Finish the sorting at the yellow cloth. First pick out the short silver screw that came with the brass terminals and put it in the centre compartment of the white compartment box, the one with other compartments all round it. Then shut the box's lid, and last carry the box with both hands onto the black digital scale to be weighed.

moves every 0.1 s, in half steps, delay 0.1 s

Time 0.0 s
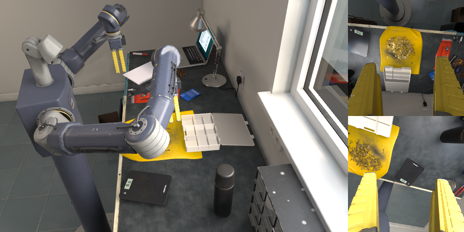C540 R486698487500600500528500404110e475655403 L424687562500600500472500596110e414656643

hold
L505506503500494500500
L512516505500486500492
L521530511500476500500
L531544517500464500490
L541556523500454500500
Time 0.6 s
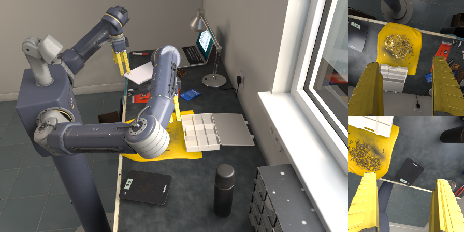C540 R486698487500600500528500404110e475655403 L429693565500600500455500589096e415661645

L548564528500446500490
L552568529500442498500
L552570529501440498490
L552570529502440500500e501560512
L552570529500440500490e503564512
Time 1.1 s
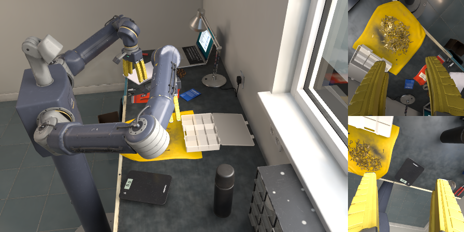C540 R486698487500600500528500404110e475655403 L443712572499600500415499553079e414676650

L552572529500440498500
L552572529501440498490
L552570529501440498500
L552570529501440498489
L552570529501438498500
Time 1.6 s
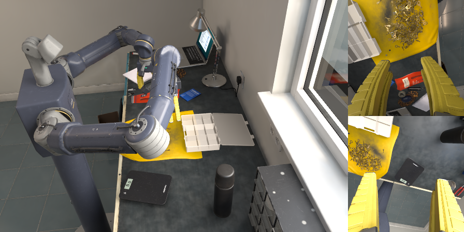C540 R486698487500600500528500404110e475655403 L457731580499600500400499498057e414692652

L554570528500440498489e501564498
L554572528500440498500
L552572529501440498490
L552570529501440498500
L554570528501440498489
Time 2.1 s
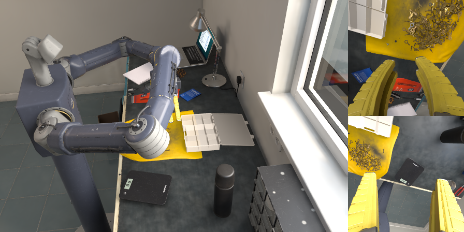C540 R486698487500600500528500404110e475655403 L472751588499600500418499443041e415708650

L554574528501440498500
L552578527500442498491e504566481
L542586523500450498500e502560483
L533594519501462498495e499550486
L523590511501476498500
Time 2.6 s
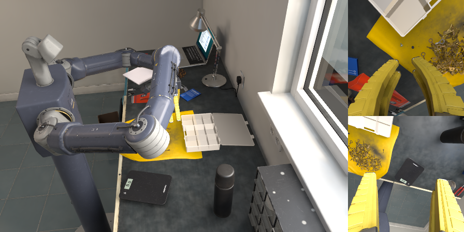C540 R486698487500600500528500404110e475655403 L484774594499600500454500411024e416723646

L511580503500488498500
L504562501500496498500e494528493
L502542500
L502522500
hold
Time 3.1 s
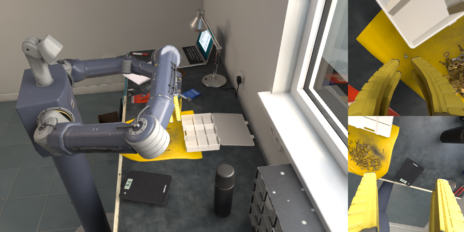C540 R486698487500600500528500404110e475655403 L485789595499600500459500409024e415730644

hold
hold
L500504500
L500508500500498500500
L500510498
L500510498
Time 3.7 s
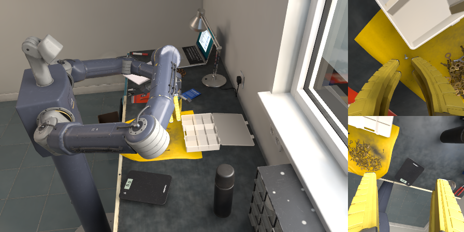C540 R486698487500600500528500404110e475655403 L485790595500600500460500408024e414731643

L498510500
L500510500
L500510500
L500510500
L500510500
